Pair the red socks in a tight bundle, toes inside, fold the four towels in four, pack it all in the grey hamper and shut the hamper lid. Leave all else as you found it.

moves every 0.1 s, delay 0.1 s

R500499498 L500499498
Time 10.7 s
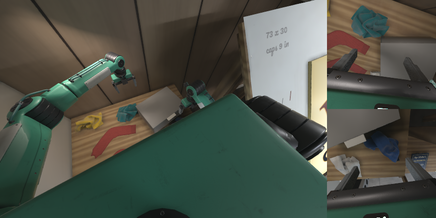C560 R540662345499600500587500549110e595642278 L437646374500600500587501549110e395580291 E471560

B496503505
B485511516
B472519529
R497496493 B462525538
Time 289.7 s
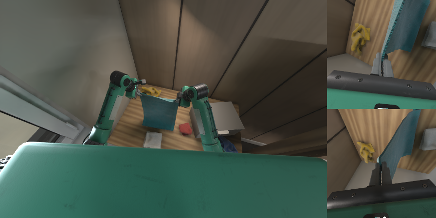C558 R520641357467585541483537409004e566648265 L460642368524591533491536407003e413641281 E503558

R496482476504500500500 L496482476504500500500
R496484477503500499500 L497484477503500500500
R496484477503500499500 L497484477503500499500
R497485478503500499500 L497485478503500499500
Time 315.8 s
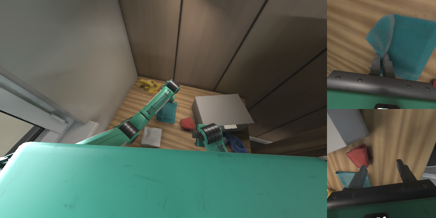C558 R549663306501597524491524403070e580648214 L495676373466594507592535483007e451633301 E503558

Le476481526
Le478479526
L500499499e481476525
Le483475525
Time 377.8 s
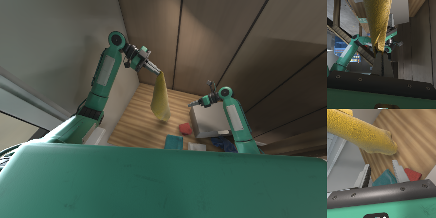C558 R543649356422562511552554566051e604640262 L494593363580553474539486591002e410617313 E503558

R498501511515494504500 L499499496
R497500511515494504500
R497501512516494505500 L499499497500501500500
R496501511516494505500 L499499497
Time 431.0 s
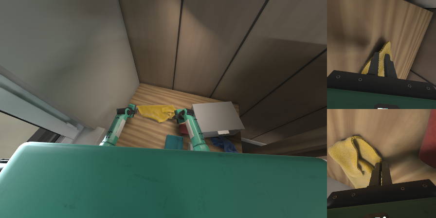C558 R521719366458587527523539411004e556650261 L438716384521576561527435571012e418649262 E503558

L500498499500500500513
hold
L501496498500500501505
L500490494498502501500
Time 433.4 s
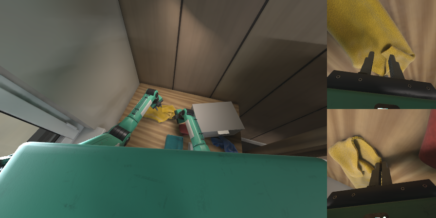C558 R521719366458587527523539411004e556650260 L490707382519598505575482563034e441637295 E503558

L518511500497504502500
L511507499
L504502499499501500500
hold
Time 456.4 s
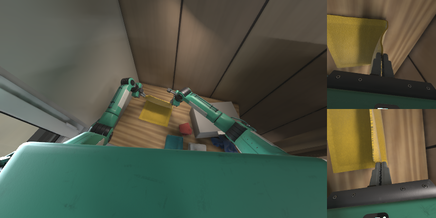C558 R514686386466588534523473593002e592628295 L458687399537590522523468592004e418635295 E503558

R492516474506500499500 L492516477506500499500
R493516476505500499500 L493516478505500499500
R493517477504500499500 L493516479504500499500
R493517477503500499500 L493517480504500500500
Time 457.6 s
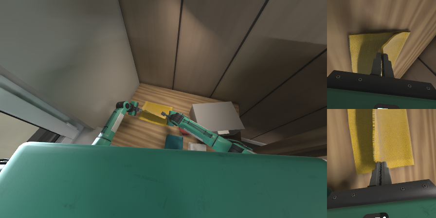C558 R506707360469582549522456587002e591641273 L450707376540584537522452585004e411646265 E503558

R498511490504500499500 L497512491505500500500
R499511494504500499500 L498512494504500499500
R500512498 L499513497503500499500
R500513499502500500500 L500513499
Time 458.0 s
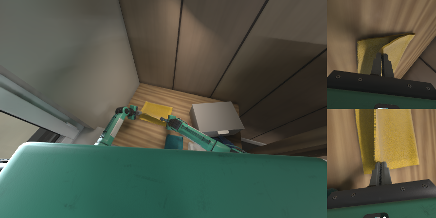C558 R505711357470579553521451585002e589644268 L449713373541581542522447582004e411647260 E503558

R501513499503500500500 L501512500502500500500
R501511498 L500511499502500500500
R501506498 L500507498
R501502499 L500501499501499500500
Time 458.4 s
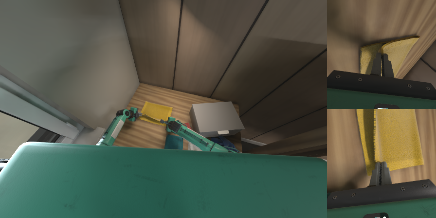C558 R505717356470577556521449583002e587645266 L449719372542580544522444580004e412648260 E503558

hold
hold
hold
hold
R500500497504500499500 L499500497505500500500
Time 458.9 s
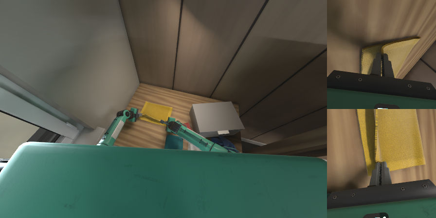C558 R505718356470577556521449583002e587645266 L449719372541579545521444580004e412648260 E503558

R500501494508500498500 L498502494509500499500
R499502492509501498500 L497503491511500498500
R499501493508501498500 L497501491510500498500
R499501496506500499500 L498500494507500499500
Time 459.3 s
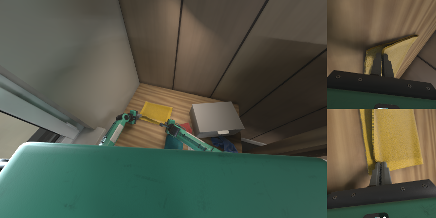C558 R505719355472573563521441578002e585647261 L448720370543573554520435573004e412648255 E503558

hold
hold
L500500500
hold
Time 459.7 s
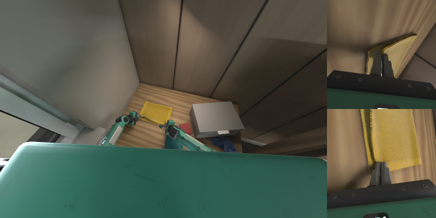C558 R504719354472570565520438576002e584648258 L448721369543570556520432570004e411648252 E503558

hold
R502499501500500500510 L501497501500500500506
R502498504500500500517 L502497504500500500516
R502496504 L502496504
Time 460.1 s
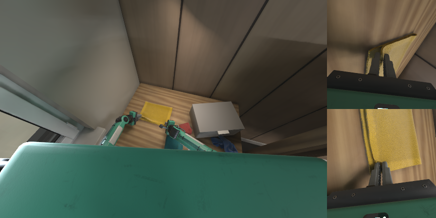C558 R505719355472570565520438576016e584648259 L448720370543570556520432570019e411648253 E503558

R501495501 L501494501
R502490496e508498501 L498489497
R503484491e512497498 L496486493
R505480487500501500500 L495483491
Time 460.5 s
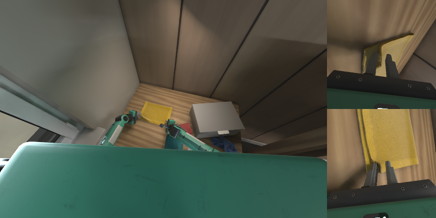C558 R505716354472570565520438576019e585647259 L447718370543570556519432570020e411648252 E503558

R507480485 L496482491500500502503
R507482487498504502500 L499484494499500508500
R507485490496506504503 L502488498498500514500
R506487493496508505500 L505490501497499517500e513504504
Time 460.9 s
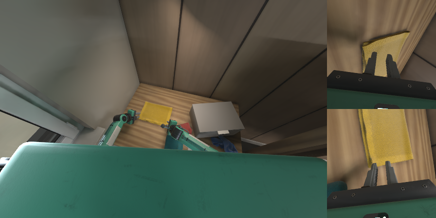C558 R508709349473571565524440576019e591647256 L446711368538574556524434571023e409648249 E503558

R507489494496509505500 L505491502497499518505
R506490493496509506500 L506491502497499518500
R507489493496508506500 L505492502497499517503
R507489493495508505500 L506492503497499517500
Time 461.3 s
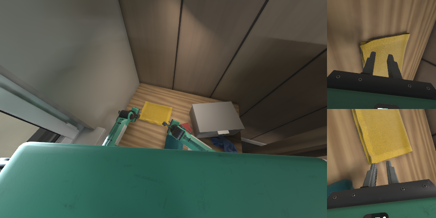C558 R510704347475573563538447576022e592647251 L448708369518583552539445574031e415650250 E503558

R507490494495509505500 L505494503497501517500
R506490495496509505500 L504494503496506514500
R506490494496509505500 L503494504495512510505
R506489494496510505500 L502494504494514509500
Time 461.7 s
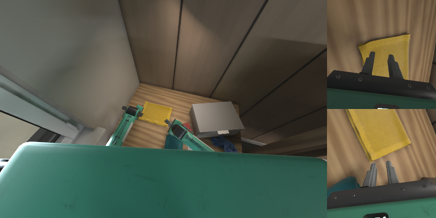C558 R513700345477576561551455574022e592648247 L449705370502588547553459574036e420650255 E503558

R507490495496510505500 L502494505494515508503
R507490495496510505500 L503495505494515508500
R508490495496510505500 L503495506494515508503
R507490494496510505500 L504495506494515508500
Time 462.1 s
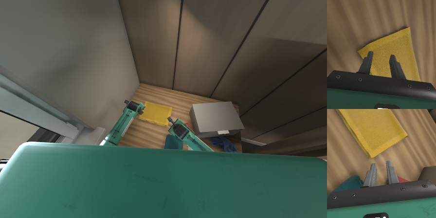C558 R516696343480578560564464568022e592648243 L451703373501592539572472563042e417648264 E503558

R507491494496510505500 L503495506494515508500
R507491495496510505500 L503496506494514508500
R507492495496510505500 L502497506495514508505
R507492495497510505500 L502498505495515506500
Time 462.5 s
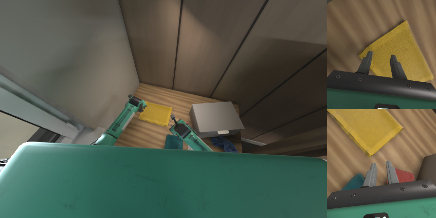C558 R519693341483580557575473560022e590649239 L452702376497595532587487548047e415645273 E503558

R507492495497510504500 L501499504495516504500
R507492494497510504500 L501499505495517501500
R506492494497510504500 L501499505495517500504
R506492495497510504500 L500499505495517499500
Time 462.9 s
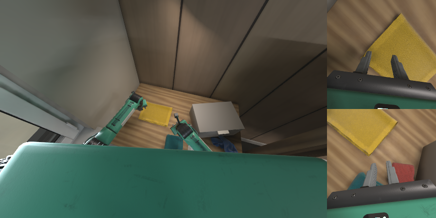C558 R522690339486582556585481550022e587650235 L452702378500597525596493527051e413642280 E503558

R507493495497510504500 L500500504495517499500
R508493495497510504500 L500500505495517499500
R507493495498510504500 L501500504495517500504
R506493494498510504500 L500500504495517500500
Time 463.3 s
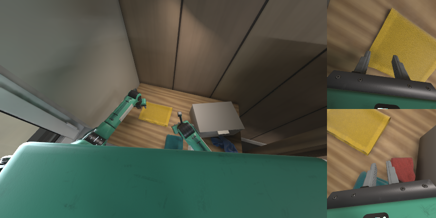C558 R525687337488583554592488538022e584650231 L452702381506598517600493503055e411638286 E503558

R506493494497510504500 L499501504496517499500
R507493495497510504500 L499502504495517499500
R507495495498510504500 L499502504496516499500
R504497496499506502500e497500498 L500501503497510500500
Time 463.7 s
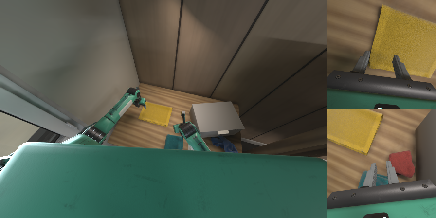C558 R528684335491585552597495524022e581651228 L452704383510599508597492479055e411635292 E503558

R502498498 L500500500499504500503
R501499499500500500500
hold
hold
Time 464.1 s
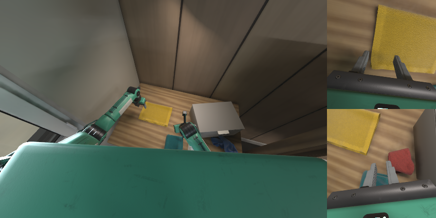C558 R528684335492585552598497521022e580651227 L452704383511599506596491473058e411633295 E503558

hold
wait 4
R502500518495498500506 L514494489501504501497
R503501536491496500510 L528490479502508502500e499504493
R503501545489494500500 L535489474502510503500
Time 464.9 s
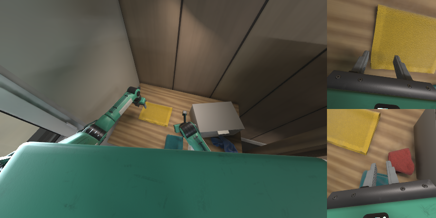C558 R529684337491586550598497522026e580651230 L453703382511599506595492471056e411634295 E503558

R502503543489494500505 L535490475502510503500
R500502542489494499500 L536491475502510503500
R497502540489494499503 L536492474503510503497
R496503539489494500500 L535495475503510503500
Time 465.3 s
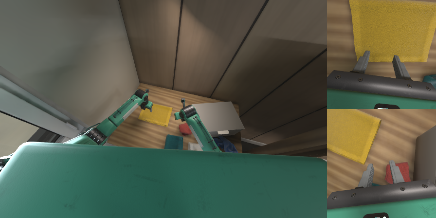C558 R529686355489593535595500530037e577650254 L468699372507599508591497458055e412636290 E503558

R495504538490495500500 L535496476502510503500
R493506538491495500500 L536497477502510503500
R490508538492495500505 L537498476502510503497
R487511537493496499500 L537499476503510503500
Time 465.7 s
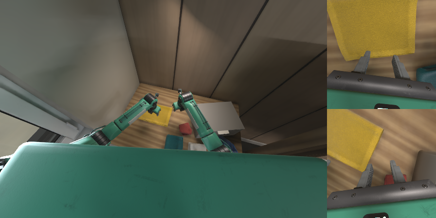C558 R526688372487597519593505537040e571644276 L483697362504599511584503445052e417639288 E503558

R484513536493496499500 L538498477503510503500
R481514535493496500500 L538498477502511503500
R482514533493496500500 L535499479502510503500
R488508520 L522500487502506502500
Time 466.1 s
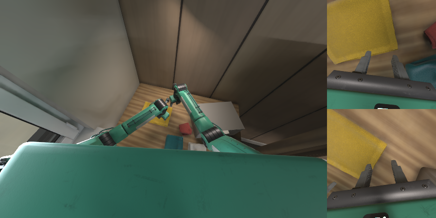C558 R520694387487599507590509542045e560633296 L499697353502599515574508434049e424641287 E503558

L508499494
R500500498
hold
R500499499500500500500
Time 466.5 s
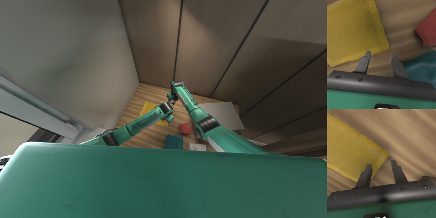C558 R516696393487599503589511544045e555626303 L504697350501599516570511430049e427641287 E503558

L500500500
hold
hold
hold
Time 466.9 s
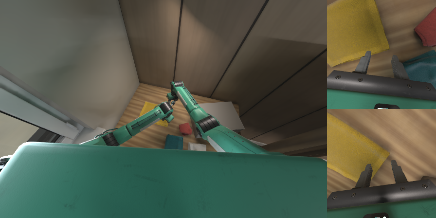C558 R516696393487599503589511544045e555626304 L504697350501599516571511430049e427641287 E503558

R501498497
hold
hold
hold
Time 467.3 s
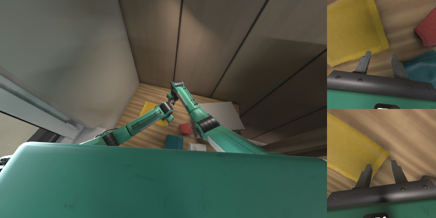C558 R516696393487599503589511544045e555626304 L504697350501599516571511430049e427641287 E503558

R500501499 L500501499
R500507498e499507503 L500508499e500507503
R500516498e499516502 L500516499e500516503
R501524498e498521503 L500523499e501522502
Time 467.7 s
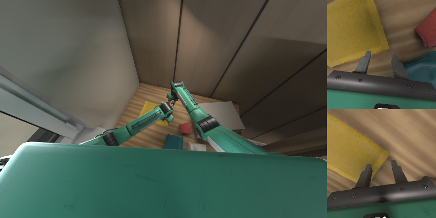C558 R516696393487599503589511544045e555625304 L504697350501599516570511430049e427640288 E503558

R500526500e497518504 L500526500e502522500
R500523499e498518504 L500524499e502521501
R500520498e498519503 L500521499e501521501
R500517498e499519502 L500518499e501520502
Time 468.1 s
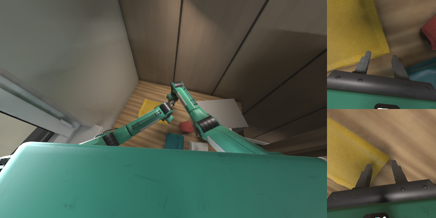C558 R516698392487599503589511544045e555625304 L504699350501599516570511430049e427640287 E503558

R500512499e500519502 L500513499e500519502
R501505499
L500499499
hold
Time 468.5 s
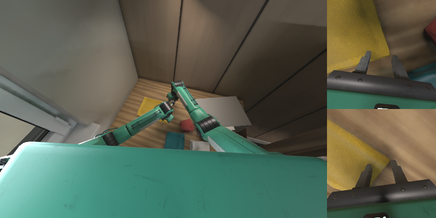C558 R517696392487599503589511544045e555627303 L504696350501599516570511430049e427641288 E503558

hold
hold
R500506500 L501507498
R500513500 L501514497
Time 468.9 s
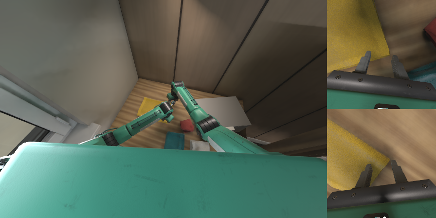C558 R517696393487599503589511544045e555627303 L504697350501599516571511430049e427641288 E503558

R500515499 L501516496
R500512499 L501513497
R500509499 L501510498
R500508499 L500508499
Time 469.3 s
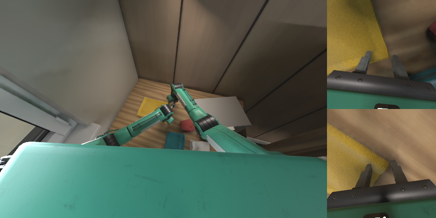C558 R517702393487599503589511544045e553625305 L505703349501599516570511430049e428642286 E503558

R500506499 L500506500
R500504499 L500504499
R501502498 L500502499
hold
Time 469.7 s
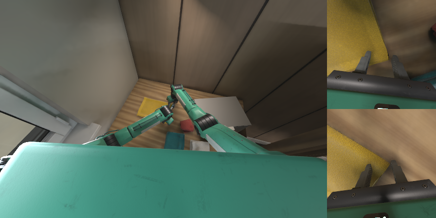C558 R516705393486599503589511544045e552624306 L505706349501599516570511430049e429642286 E503558

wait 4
L500500499
hold
hold
L500500500
hold
hold
R500501498 L499501500
R499501498500500499492 L499502500500500500492
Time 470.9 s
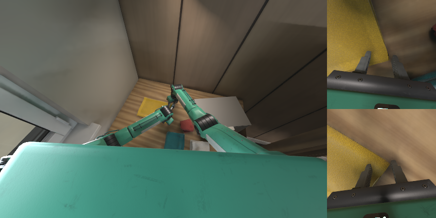C558 R516705393486599503589511544045e552624306 L505706349501599516570511430049e429642286 E503558

R499501498 L498501501
R498502497500500500492 L498501501500500499490
R498502497 L498501501500500499490
R498502497500500500494 L498502500499500500495
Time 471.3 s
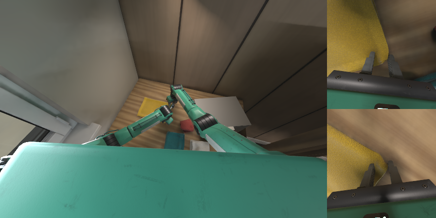C558 R516705393486599503589511544031e552624306 L504706350502599517570511430031e429642286 E503558

R498502497 L498502501
R498502497501500499494 L498502501499500500492
R498502497 L497502501
R498503497500500499493 L498502500500500500494
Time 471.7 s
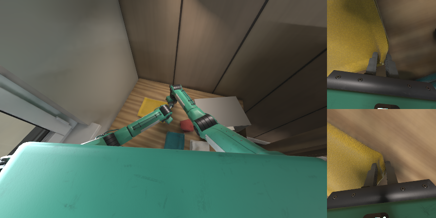C558 R515705392487599504589511544020e551624306 L503706351501599516570511430018e428642287 E503558

R497503497 L497503501
R498503498500500500493 L498503500499500500493
R498503497500500500493 L497503501499500500493
R499504498
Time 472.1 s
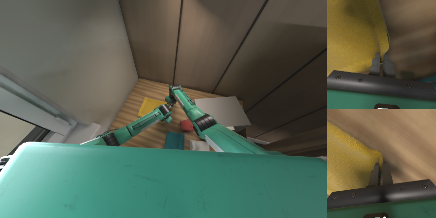C558 R514705392486599503589511544006e551624306 L502706352501599517570511430007e428641288 E503558

hold
hold
R499503498501501500490
hold
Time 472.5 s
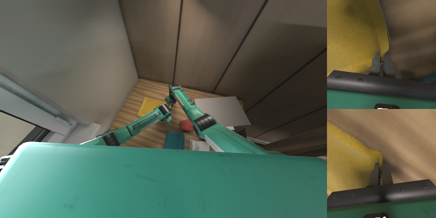C558 R513705392487599503589511544005e551624306 L502706353501599517570511430007e428641288 E503558

R500504499500500500500
hold
hold
R500503498
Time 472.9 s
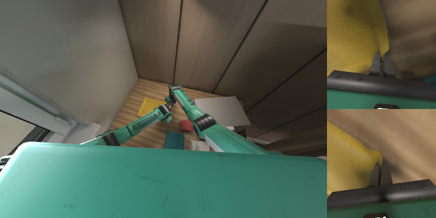C558 R513705392487599503589511544005e550624306 L502706353501599517570511430007e428641288 E503558

R500499498e499495501 L498498498e500495501
R500491499e499486501 L498490498e500487501
R500481499e499479501 L499481499e500480501
R500472499e501478500 L500473498e500477501
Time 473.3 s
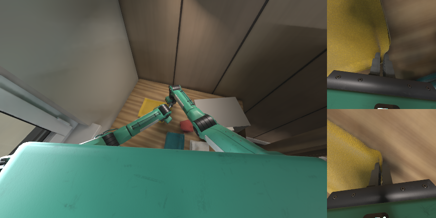C558 R513705391487599503589511544005e551626305 L502707352501599516570511430007e427642287 E503558

R501472498e500477501 L501473497e501478501
R501476498e499476502 L501477498e501478501
R500479499e498475503 L500480499e502478501
R500482499e497474504 L500482500e502478501
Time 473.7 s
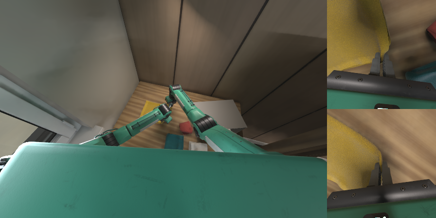C558 R513704391487599503589511544005e551627304 L502705352501599516570511430007e427642287 E503558

R500488499e496477505 L500488499e503482500
hold
hold
hold
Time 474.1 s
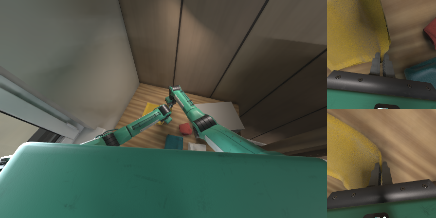C558 R513706391487599503589511544005e551625305 L502707352501599516570511430007e428641287 E503558

L500499499
hold
hold
Le509505491
Le517511480
